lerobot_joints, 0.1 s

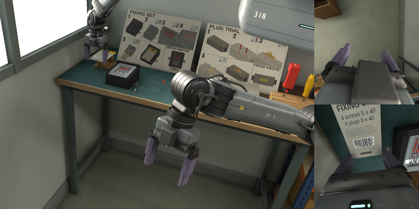R joints 31 91 -113 52 -10 38 60, 62 -840 75, 0 -1 -100, -39 92 -1, 84. L joints 27 -5 -48 87 22 -100 26, 512 -45 165, 27 3 -96, 1 -100 -3, 94. Torso joints 542. Base. Camera 964 244 659, -69 -52 -51, -64 76 10
{"right_j1.pos": 31.5, "right_j2.pos": 91.5, "right_j3.pos": -113.1, "right_j4.pos": 51.9, "right_j5.pos": -10.5, "right_j6.pos": 38.4, "right_j7.pos": 59.9, "right_grip.pos": 90, "left_j1.pos": 26.7, "left_j2.pos": -4.9, "left_j3.pos": -47.6, "left_j4.pos": 87.0, "left_j5.pos": 21.8, "left_j6.pos": -99.8, "left_j7.pos": 25.8, "left_grip.pos": 100, "t1.pos": 542.3, "forward.pos": 0.0, "left.pos": 0.0, "turn_left.pos": 0.0}

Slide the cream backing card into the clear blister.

{"right_j1.pos": 37.0, "right_j2.pos": 95.1, "right_j3.pos": -102.7, "right_j4.pos": 61.5, "right_j5.pos": -28.2, "right_j6.pos": 29.7, "right_j7.pos": 50.9, "right_grip.pos": 86, "left_j1.pos": 26.7, "left_j2.pos": -4.9, "left_j3.pos": -47.5, "left_j4.pos": 87.0, "left_j5.pos": 21.8, "left_j6.pos": -99.8, "left_j7.pos": 25.8, "left_grip.pos": 100, "t1.pos": 542.1, "forward.pos": -0.1, "left.pos": 0.1, "turn_left.pos": 0.0}
